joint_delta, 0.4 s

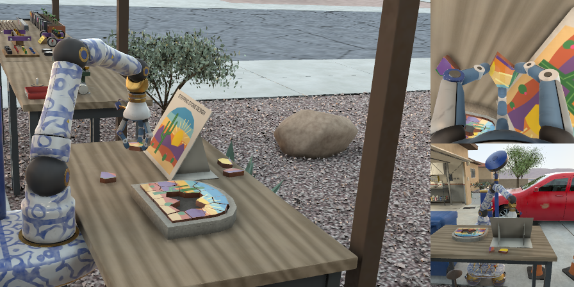R joints -62 25 -24 89 10 68 39, 408 335 83, 1 0 -100, 100 -5 1, 50, tips 0 -32 146, 29 17 146, -29 17 146. Torso joints 416. Base. Camera -183 -1535 709, 41 86 -30, 91 -41 6

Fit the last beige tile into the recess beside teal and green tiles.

R577415510617462460262485t500516494i479488491m522488491 B500500500
